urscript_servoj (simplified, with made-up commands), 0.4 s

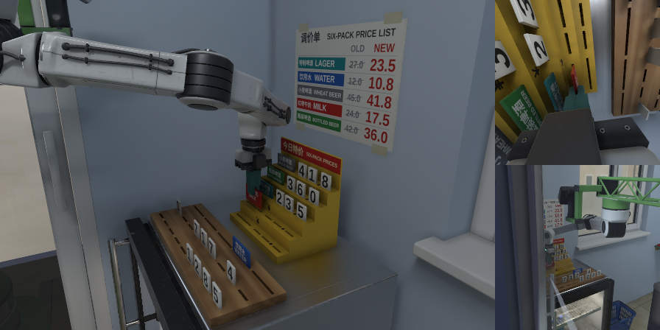R joints 23 83 -108 66 -89 71 -49, 884 128 110, -1 0 -100, -100 -6 1, 4. Torso joints 578. Base. Camera 490 -752 492, 37 88 -30, 92 -40 -1
servoj([0.3966, 1.4495, -1.8862, 1.1582, -1.5550, 1.2384, -0.8578])
rq_move(245)
set_torso([0.578])
set_base([0.000, 0.000, 0.0000])

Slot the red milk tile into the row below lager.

servoj([0.3909, 1.4403, -1.8892, 1.1432, -1.5597, 1.2295, -0.8640])
rq_move(255)
set_base([0.000, 0.000, 0.0001])
